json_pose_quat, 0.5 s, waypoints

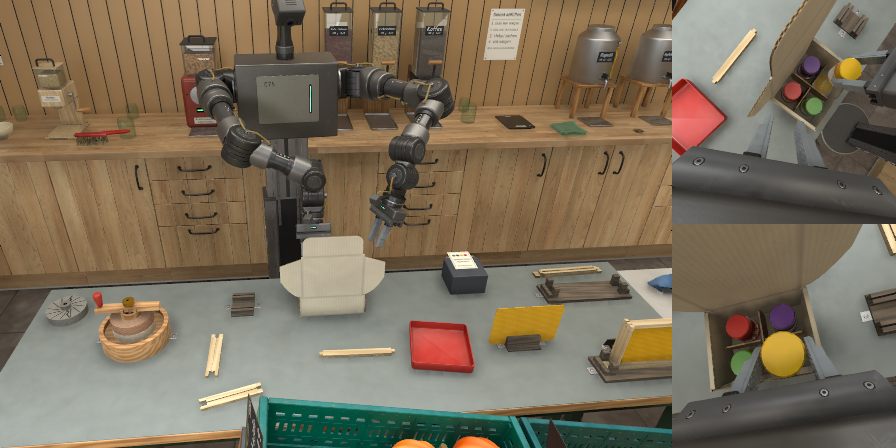R 557 31 990, 52 -4 -85, -8 -100 0, 55. L 630 207 1099, 13 -36 -92, -95 -32 -1, 30. Base. Camera 1854 -140 1910, -84 15 -51, 17 98 1
{"right": {"position": [0.557, 0.031, 0.990], "rotation": [0.009, 0.961, -0.037, 0.273], "gripper": 0.055}, "left": {"position": [0.630, 0.207, 1.099], "rotation": [0.112, 0.797, -0.571, 0.162], "gripper": 0.030}, "base": [0.000, 0.000, 0.000]}

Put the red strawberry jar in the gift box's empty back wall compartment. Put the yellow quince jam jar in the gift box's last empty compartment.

{"right": {"position": [0.557, 0.031, 0.991], "gripper": 0.045}, "left": {"position": [0.685, 0.230, 1.090], "rotation": [0.128, 0.670, -0.721, 0.120]}}
